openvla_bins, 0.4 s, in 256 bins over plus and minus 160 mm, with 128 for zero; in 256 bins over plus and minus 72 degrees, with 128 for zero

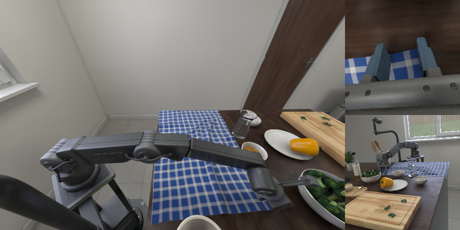R 367 281 409, 67 54 51, 13 59 -80, 44. Camera 492, 0 -81 -59

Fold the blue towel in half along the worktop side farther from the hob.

127 137 120 128 130 129 118
